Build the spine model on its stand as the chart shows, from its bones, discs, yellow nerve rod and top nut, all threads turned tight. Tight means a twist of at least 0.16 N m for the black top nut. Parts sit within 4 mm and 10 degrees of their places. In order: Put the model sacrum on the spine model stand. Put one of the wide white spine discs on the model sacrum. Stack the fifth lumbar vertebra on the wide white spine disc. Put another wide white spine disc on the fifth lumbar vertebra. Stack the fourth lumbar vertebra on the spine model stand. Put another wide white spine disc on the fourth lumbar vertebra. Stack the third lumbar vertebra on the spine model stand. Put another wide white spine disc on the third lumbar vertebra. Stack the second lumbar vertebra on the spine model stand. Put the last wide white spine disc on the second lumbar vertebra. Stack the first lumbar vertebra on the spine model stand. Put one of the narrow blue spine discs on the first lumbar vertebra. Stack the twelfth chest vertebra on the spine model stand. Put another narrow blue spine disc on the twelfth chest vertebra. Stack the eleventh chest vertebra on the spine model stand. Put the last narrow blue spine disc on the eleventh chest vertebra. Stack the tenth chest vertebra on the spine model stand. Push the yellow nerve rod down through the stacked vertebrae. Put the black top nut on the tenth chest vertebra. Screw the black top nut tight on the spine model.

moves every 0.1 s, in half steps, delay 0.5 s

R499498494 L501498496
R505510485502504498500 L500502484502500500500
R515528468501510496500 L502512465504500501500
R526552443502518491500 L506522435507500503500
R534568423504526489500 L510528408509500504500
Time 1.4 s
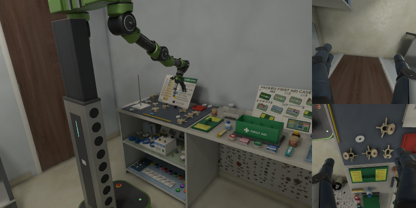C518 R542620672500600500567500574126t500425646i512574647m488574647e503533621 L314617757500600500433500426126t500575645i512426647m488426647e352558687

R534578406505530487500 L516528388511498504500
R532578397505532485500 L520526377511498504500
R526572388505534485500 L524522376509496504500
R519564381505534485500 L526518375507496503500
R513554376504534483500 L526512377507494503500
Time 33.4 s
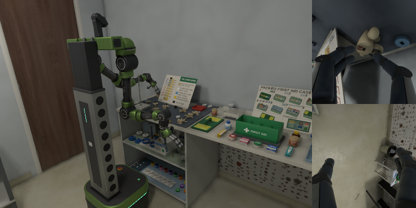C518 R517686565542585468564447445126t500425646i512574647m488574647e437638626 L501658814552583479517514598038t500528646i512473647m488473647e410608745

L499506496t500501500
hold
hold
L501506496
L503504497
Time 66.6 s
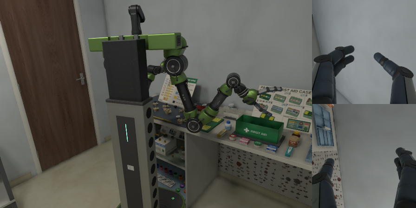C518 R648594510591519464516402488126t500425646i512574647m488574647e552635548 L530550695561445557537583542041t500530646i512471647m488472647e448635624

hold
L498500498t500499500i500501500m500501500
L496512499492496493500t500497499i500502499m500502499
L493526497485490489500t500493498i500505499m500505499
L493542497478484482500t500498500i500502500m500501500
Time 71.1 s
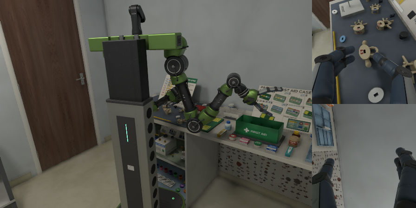C518 R648594510591519464516402488126t500425646i512574647m488574647e552635548 L521648684452561563586520546037t500528645i512473646m488473647e454635616

L474544532500492500500
L475546528500494500500
L480542521
L483536514
L486528511
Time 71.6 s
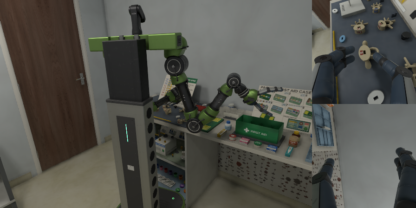C518 R648594510591519464516402488126t500425646i512574647m488574647e552635548 L521649685451561562586520548037t500528645i512473646m488473647e454635616

L490520508
L493514506
hold
hold
Lt500502501
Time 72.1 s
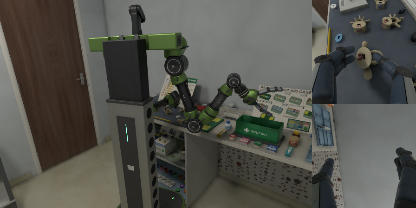C518 R648594510591519464516402488126t500425646i512574647m488574647e552635548 L516659691448561560583520552037t500528645i512473646m488473647e451635617

hold
Lt500503501
hold
Lt500497501i500505500m500505500
Lt500496501
Lt500499500m500505500
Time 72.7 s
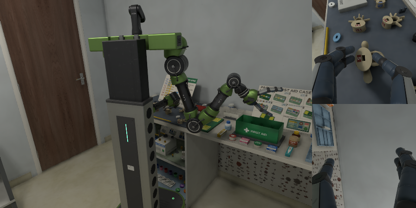C518 R648594510591519464516402488126t500425646i512574647m488574647e552635548 L516660692449562560584519552036t500526645i512473646m488473647e450635617

Lt500502500i500505500m500500499
Lt500499500i500500501m500502499
Lt500495499i500502499m500504498
Lt500492498i500503498m500507498
Lt500491497i500505498m500509498
Lt500492498
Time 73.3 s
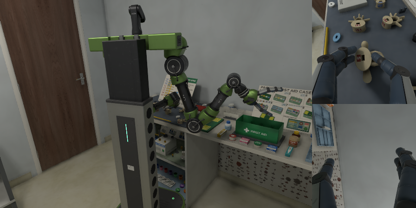C518 R648594510591519464516402488126t500425646i512574647m488574647e552635548 L516660692449562560584519552031t500524645i512478646m488474647e450635617

hold
hold
L496496499
L494484499
L494460501
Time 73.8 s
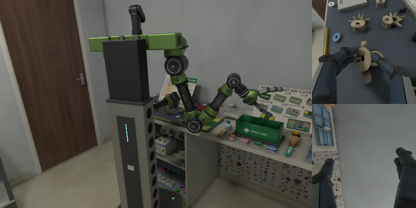C518 R648594510591519464516402488126t500425646i512574647m488574647e552635548 L516661692449562560584519552027t500522645i512481645m488474646e450635617

L492432508t500495499i500499500m500509498
L482406522500498500500t500498500i500497501m500507499
L469392538500496500500
L456390553500494500500t500496499
L446394561500492500500t500495498i500500499m500507498
L439396567500492498500t500494498i500501500m500508498
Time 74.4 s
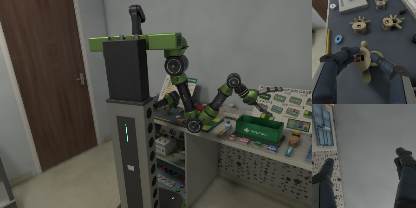C518 R648594510591519464516402488126t500425646i512574647m488574647e552635548 L515657692449562560583520551026t500522645i512484645m488474647e450635617

L433400568500492498500t500493498i500502500m500509498
L431400569502494498500t500493498i500502500
L431402567502494500500
L433400568502494500500t500492498i500502499m500510497
L435400568502494498500
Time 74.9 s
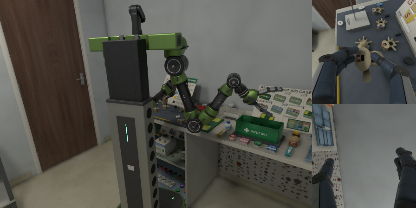C518 R648594510591519464516402488126t500425646i512574647m488574647e552635548 L508636701447562558582520554028t500523645i512481645m488474647e454634621

L435398568502494498500
L437396567
L439394565502496500500
L438394563503496497500
L434394562
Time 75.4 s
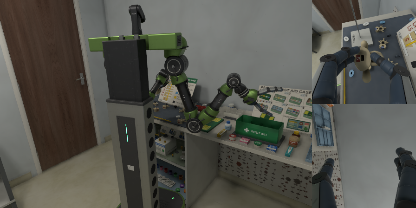C518 R648594510591519464516402488126t500425646i512574647m488574647e552635548 L496617714445563556580519558026t500522645i512483645m488474647e457631631

L429396559503496497500
L423402558
L414408556502496498500
L403418554500494498500
L399430551
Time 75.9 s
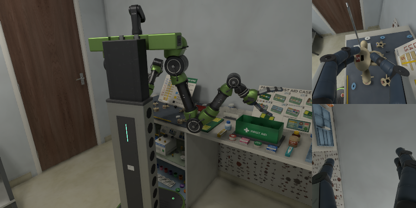C518 R648594510591519464516402488126t500425646i512574647m488574647e552635548 L482594730444563554578517561025t500521645i512484645m488474647e462623646

L407458541500496498500
L423484531500496500500
L449506518
L473512508500498500500
L488512503
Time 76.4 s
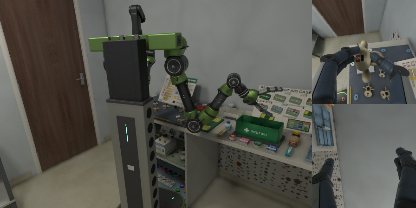C518 R648594510591519464516402488126t500425646i512574647m488574647e552635548 L466575743444563553576515563025t500521645i512484645m488474647e462612663

hold
L498502498
hold
hold
hold
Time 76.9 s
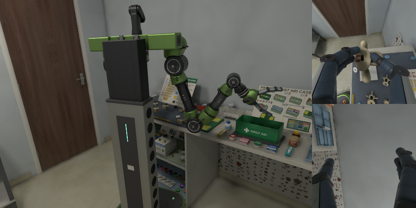C518 R648594510591519464516402488126t500425646i512574647m488574647e552635548 L454573748443564551575515565025t500521645i512484645m488474647e455609670

L500502498498498498500
L500506500
L500508500
L500508500
L498508498
L498510498
L498512498
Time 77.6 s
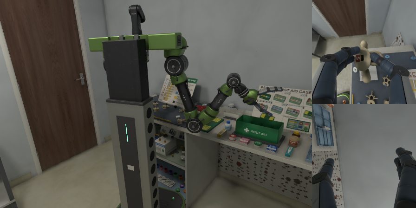C518 R648594510591519464516402488126t500425646i512574647m488574647e552635548 L453574748443564551575515565025t500521645i512484645m488474647e455610669

L498514498
L498514498
L498514498
L498512498t500494498m500512497
L498512498
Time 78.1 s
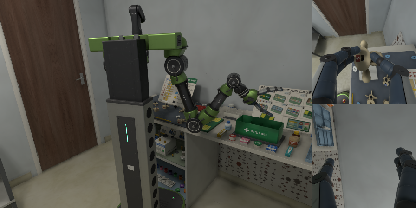C518 R648594510591519464516402488126t500425646i512574647m488574647e552635548 L454576748443565550574515565025t500521645i512484645m488474647e454611669

L498512498
L498510498
L498506498
hold
hold
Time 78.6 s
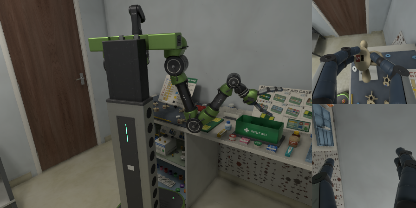C518 R648594510591519464516402488126t500425646i512574647m488574647e552635548 L454579748443565550574515565025t500521645i512484645m488474647e454613667

hold
L498516498
L498536498
L498560498
L498580498
L498592498
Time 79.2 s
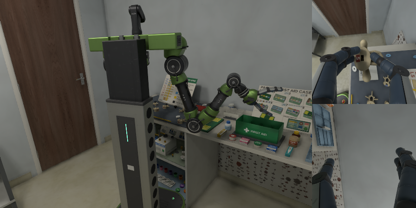C518 R648594510591519464516402488126t500425646i512574647m488574647e552635548 L454581748443565550574515565026t500522645i512484645m488474647e453614666

L500598498
L499600496
L499602496
L501604496
L501604496
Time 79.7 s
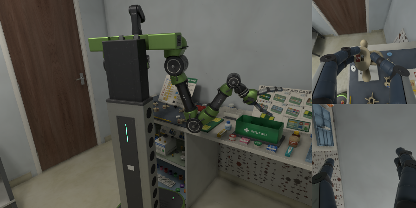C518 R648594510591519464516402488126t500425646i512574647m488574647e552635548 L454591749443565550574515565026t500522645i512484645m488474647e451618661

L501604496
L501604496
L501604496
L501604496
L501604496
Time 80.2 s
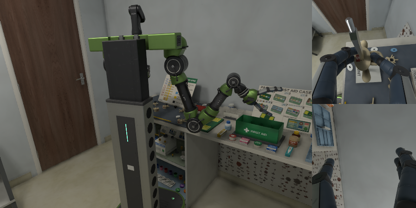C518 R648594510591519464516402488126t500425646i512574647m488574647e552635548 L453612749442565550574515565026t500522645i512484645m488474647e445627649

L501602496
L501596496
L501586496
L501570496
L501552496
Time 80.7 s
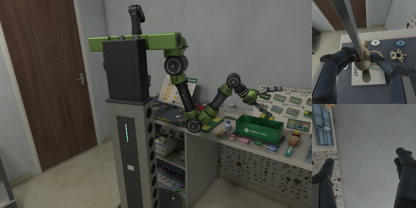C518 R648594510591519464516402488126t500425646i512574647m488574647e552635548 L453634749442565550574515565026t500522645i512484645m488474647e441632639

L501536496
L501522496
L501512496
hold
hold
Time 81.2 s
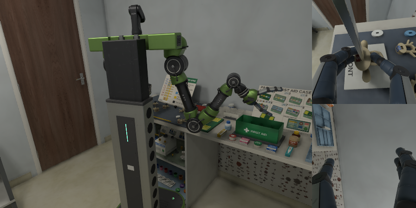C518 R648594510591519464516402488126t500425646i512574647m488574647e552635548 L453651749442565550574515565026t500522645i512484645m488474647e438635633

hold
L500498498
hold
hold
L500498498
hold
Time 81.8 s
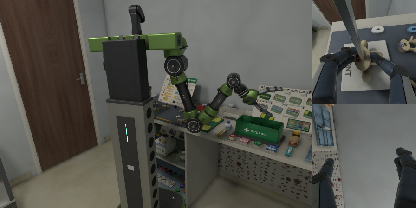C518 R648594510591519464516402488126t500425646i512574647m488574647e552635548 L453656749443565550574515565026t500522645i512484645m488474647e438635632

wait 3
R499500504t500501500i500499500m500499500 Lm500511497
R500502529504498499500t500509500i500491500m500491500 Lt500497499m500505499
R501506559508496498500t500512500i500488500m500488500 Lt500501500m500499500
R500510594514496497500t500511500i500489500m500489500 Lt500502500i500498500m500498500
R500512619516494498500t500510499i500490499m500490499 Lt500503500i500497500m500497500
R499514631520492498500t500506501i500495501m500495501 L505494493t500504500i500495500m500496500
R497516634520492500500t500501500i500499500m500499500 L511484485500498500500t500506500i500491501m500496500
R495518634523492501500t500505500i500496500m500496500 L521468465i500491501m500499499
R493518635523490501500t500516500i500487500m500487500 L521456446498494500500i500492502m500501500
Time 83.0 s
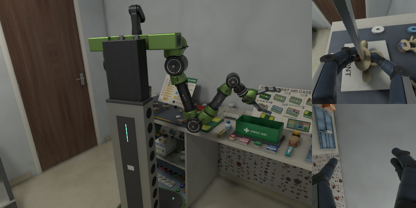C518 R649595516592519465515402486112t500435646i512564647m488564647e551635549 L453656749443565550574515565027t500523645i512484645m488473647e438635632

R491520635523490503500t500502500i500499500m500499500 L486468429497488503500
R487522634524490505500t500496499 L444488424497482503500i500497501
R484524633524490507500t500492499i500506499m500506499 L407514424495478503500m500501500
R482528633525490509500 L392524430495478503500
R480530631523490511500 L385532433495478503500
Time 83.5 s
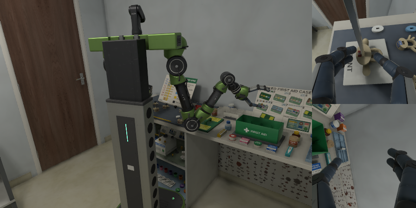C518 R649598544593523472515405473095t500443646i512556647m488556647e547636557 L456653745442565550574515566040t500530645i512475645m488469647e438635631

R478532632521490514500 L384536438495478503500
R476534630520490514500 L385540442494480501500
R475538628518490516500 L383542446494480499500
R473540627516490517500 L383544446496480499500
R471542627516492519500 L382544446496480501500
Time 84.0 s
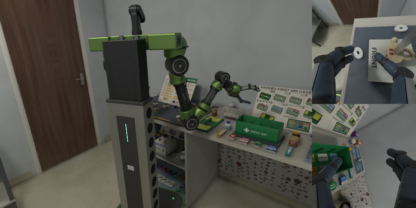C518 R647604572593531482521412458095t500443645i512556647m488556647e544637562 L442653730436565540565519574042t500530645i512471647m488470647e433638621

R471544627514492517500 L383544444496480501500
R471544625512490518500 L388542441496482501500
R473544625512490518500 L400538446498484500500
R473542625512490518500 L418532453498486500500
R473544627510490518500 L446520469
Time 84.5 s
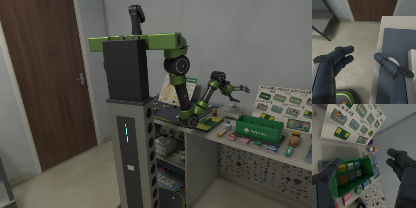C518 R643611597591541492532420449096t500443645i512556646m488556646e544637567 L420660720431566529555521581042t500530645i512471647m488470647e427639608

R473542629510490518500 L472510484
R473540629510490516500
R473538629510490516500
R471536627509490514500
R471534627511490514500
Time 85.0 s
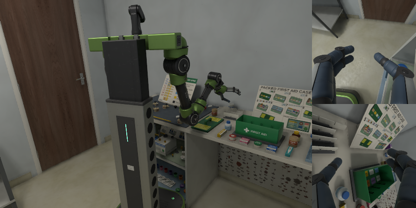C518 R637621624585553501545430445096t500443645i512556646m488556646e546635574 L398669709428567518544523587042t500530645i512471647m488470647e426638598

R469530628511490514500
R469530628511490514500
R467528628511492514500
R465526629513492513500
R461524630513492513500
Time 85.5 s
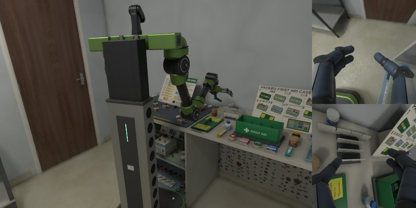C518 R632631655577563511557440444096t500443645i512556646m488556646e550632584 L394670707427567517542524587042t500530645i512471647m488470647e427638596

R459524628513492513500
R456524626513492513500
R454526625514492515500
R454528623514494515500
R455532619514496515500
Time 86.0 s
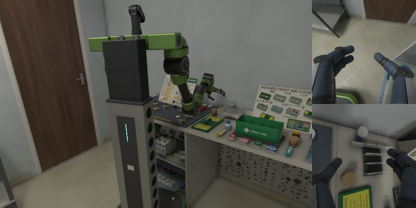C518 R625637682570569520565451443096t500443645i512556646m488556646e552627596 L394670707427567517542524587042t500530645i512471647m488470647e427638596

R465540602513496511500
R479544579510498508500
R490532545507498505500 L500498498
R497516521
hold
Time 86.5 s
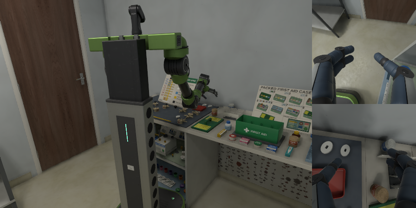C518 R616643709561574529572463442096t500443645i512556646m488556646e554619608 L394670707427567517542524587042t500530645i512471647m488470647e427638596

hold
hold
hold
hold
R503500497
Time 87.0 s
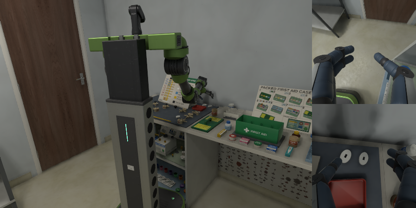C518 R612650723557575533575469441096t500443645i512556646m488556646e555613617 L394670707427567517542524587042t500530645i512471647m488470647e427638596

L502498498
hold
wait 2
R510508500
R519520504500502500500
R528536508
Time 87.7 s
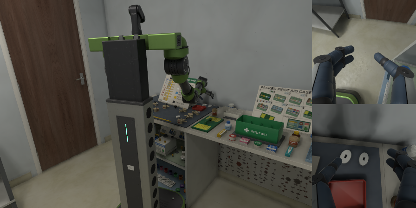C518 R612651723557575534575469441096t500443645i512556646m488556646e555613617 L394670707427567517542524587042t500530645i512471647m488470647e427638596

R529544510500504500500
R522548507
R513546503
R506538499
R502532498
R500522498
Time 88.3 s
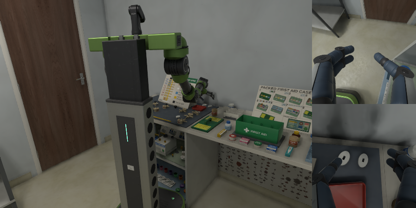C518 R615654724557575533574469441096t500443645i512556646m488556646e556611618 L395670707427567517542524587042t500530645i512471647m488470647e427638596

R500516498
hold
hold
hold
R492506500
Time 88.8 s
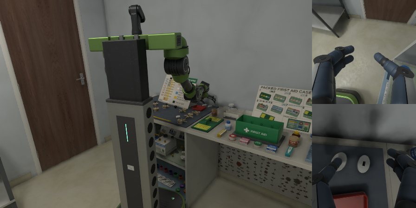C518 R618662725558575532574469440096t500443645i512556646m488556646e558608620 L395670707427567517542524587042t500530645i512471647m488470647e427638596

R484508500t500498500
R466508503
R452506505
R451506503t500494499
R462506502t500493499
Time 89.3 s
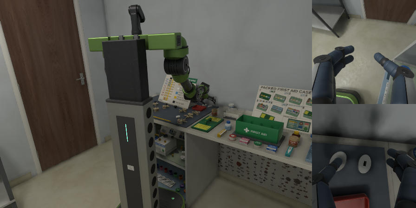C518 R618664725558575533574470439095t500444645i512556646m488556646e559608620 L394670707427567517542524587042t500530645i512471647m488470647e427638596

hold
R487506499t500493499
hold
hold
R491498496t500492499 L498474502506500501500
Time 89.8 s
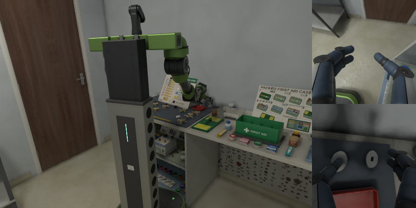C518 R613665726558575533573470439093t500446646i512556646m488556646e556610619 L395670707427567517542524587042t500530645i512471647m488470647e427638596

R490490492 L499446504515498501500
R493472479500498500500t500492499 L499412506522498499500
R502454465506498501500 L499392506527500500500
R526442441515498501500t500500501 L499378506531500499500
R550444419520498500500t500504501 L499374504533500501500
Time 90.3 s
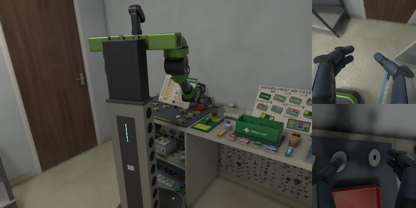C518 R610665726558575533573470439094t500445646i512556646m488556646e554611619 L395670707427567517542524587042t500530645i512471647m488470647e427638596

R563446404524496499500t500506500 L499372504533500501500
R563444398528496496500t500504500 L499374504533500501500
R555438398529496493500t500502500 L499388504529500500500
R545430398530498489500 L499408504525500501500
R529420401532498487500 L498440502
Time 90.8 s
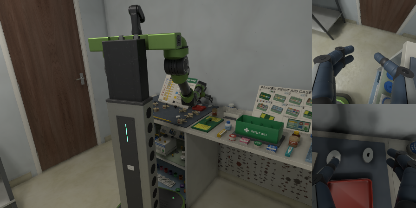C518 R611658720557573537574473439101t500438645i512556646m488556646e553616613 L394651709428563528542508590042t500530645i512471647m488470647e427638594

R516412404531498483500
R498402416529500481500
R483394432527502482500 L500498498
R463388455525504482500
R451386474523506485500
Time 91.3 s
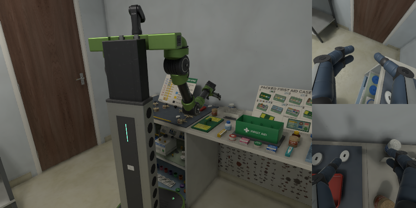C518 R622646702558564551575482437097t500442645i512556646m488556646e553627595 L395629710428557540542491590042t500530645i512471647m488470647e427638595

R439386493523506485500
R433388505524506487500
R432388509524506488500
R432390509525506490500
R436388500526504490500
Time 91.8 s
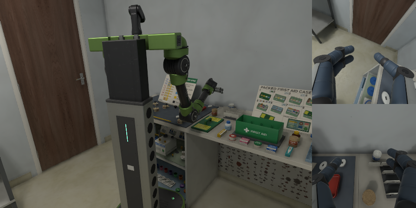C518 R621623686565543562573487433097t500442645i512556646m488556646e546634581 L395625710428555541542488590042t500530645i512471647m488470647e427638596

R441384491528504488500
R446382479528502486500
R453382472529502485500
R456382467529502483500
R456386467529502483500
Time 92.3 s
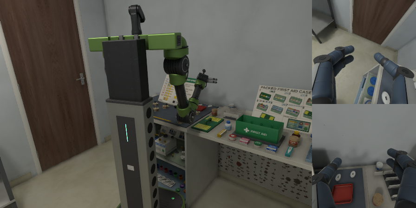C518 R609602687571528565569491428097t500442645i512556646m488556646e541635580 L395625710428555541542488590042t500530645i512471647m488470647e427638596

R457396473526502486500
R461414480522502489500
R473444490
R486472493
R495490497
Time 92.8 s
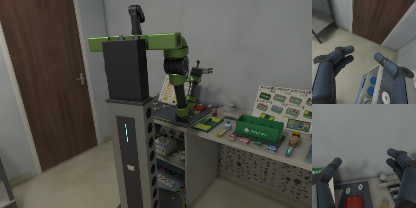C518 R598577683574508567567499426097t500442645i512556646m488556646e539635581 L395625710428555541542488590042t500530645i512471647m488470647e427638596

hold
hold
hold
B500499497
B500498487
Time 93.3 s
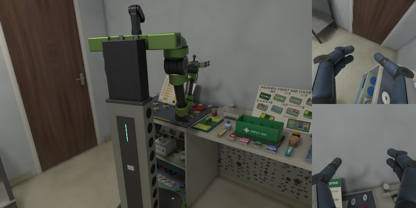C518 R591561680575493566566504425097t500442645i512556646m488556646e538635583 L395625710428555541542488590042t500530645i512471647m488470647e427638596

B500496474
B499494460
B499492449
B499490440
B499489433
B498489428
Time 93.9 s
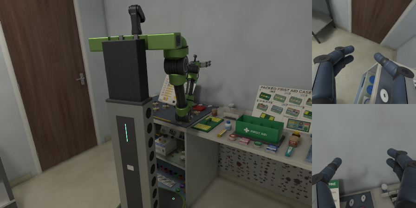C518 R594561676577493564564504423097t500442645i512556646m488556646e539635582 L399625712429555543545488589042t500530645i512471647m488470647e428638596

R499498496 B498489427
B498488428
B499489432
B499491439
B499492449
